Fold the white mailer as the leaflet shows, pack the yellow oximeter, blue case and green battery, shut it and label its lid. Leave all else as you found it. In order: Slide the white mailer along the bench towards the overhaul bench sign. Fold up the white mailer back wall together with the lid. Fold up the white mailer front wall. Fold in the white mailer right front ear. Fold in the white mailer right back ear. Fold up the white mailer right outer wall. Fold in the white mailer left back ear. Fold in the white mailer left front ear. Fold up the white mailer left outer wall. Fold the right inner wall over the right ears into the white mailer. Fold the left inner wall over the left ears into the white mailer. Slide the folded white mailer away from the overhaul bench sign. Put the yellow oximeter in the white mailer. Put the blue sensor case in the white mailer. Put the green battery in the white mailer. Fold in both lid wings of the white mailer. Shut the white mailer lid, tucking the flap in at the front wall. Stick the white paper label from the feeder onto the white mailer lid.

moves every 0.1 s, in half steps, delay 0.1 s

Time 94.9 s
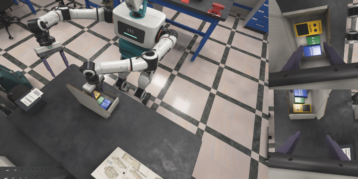C558 R398664372520590461433483428086e389626470 L455686346497600500549501587069e534617359

L576438446503506524500
R510500486500500500497 L584448441503506526500
R529500463 L586450441505506526500e631498480
R546500447500498500500 L582450439505506526500
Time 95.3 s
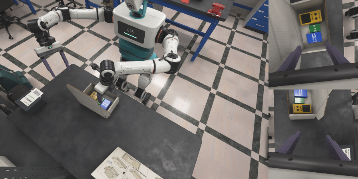C558 R399664371520590461433483428086e389626469 L470674336481598502552509585083e556614353

R550500444 L576452432503506526500
R537500457 L546464423503504520500
R517500479 L501484416502502512500
L476500433
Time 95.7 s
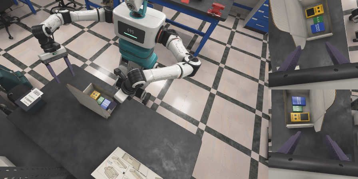C558 R410664360520590461434483427083e393625457 L486663319461592506553517583083e574617351

L483504469
R502498502
L500500500
L498500500500500500500
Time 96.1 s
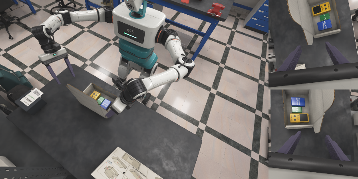C558 R409664359520590461433483427083e393625458 L483663313460592506553517583083e569617351

R498502500
hold
R502512494500498500500 L494514502500498500500
R507536484500494500500 L484538503500496500500
